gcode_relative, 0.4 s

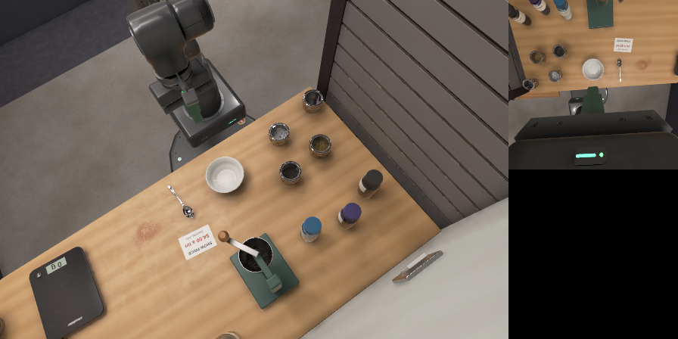R 406 -105 379, 16 0 -99, 1 -100 0, 0. Camera 828 -178 1030, -35 15 -93, 55 83 -7

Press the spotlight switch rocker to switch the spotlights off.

G91 G1 X87.9 Y35.0 Z-9.9 A0.5 B-11.0 C0.4 S0.4
